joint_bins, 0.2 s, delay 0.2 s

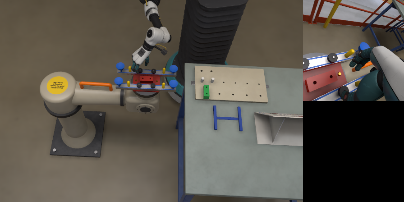R joints -1 51 102 17 -84 69, 405 -552 976, -2 0 -100, 50 -87 -1, 53, tips 15 13 124, 24 81 125, 7 81 125, -10 40 66, -21 39 59. Torso joints 441. Base. Camera 1438 -710 2524, -46 10 -88, 17 98 2

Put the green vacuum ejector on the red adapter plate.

138 113 133 143 137 69 135 128 129 128 128 128 128 128 127 128 128 128 128 128 128 128 128 128 128 128
